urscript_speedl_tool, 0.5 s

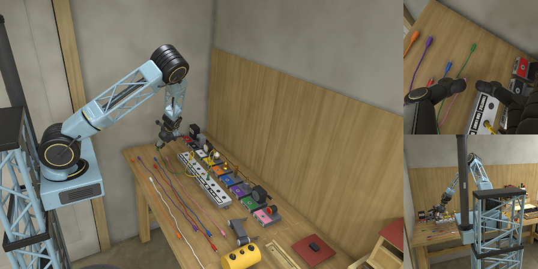R -187 849 1441, -20 85 48, 65 -25 72, 16, tips 0 -21 158, 30 125 156, 0 19 160, -30 124 157. Base. Camera 973, 2 47 88, 100 -5 0

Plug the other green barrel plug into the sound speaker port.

speedl(in_tool([0.083, 0.015, 0.100, -0.15, 0.49, 0.41]), a=5)
rq_move(228)
set_thumb([0.000, 0.000, 0.000])
set_index([0.000, 0.000, 0.000])
set_middle([0.000, 0.000, 0.000])
set_ring([0.000, 0.000, 0.000])
set_base([0.000, 0.000, 0.000])
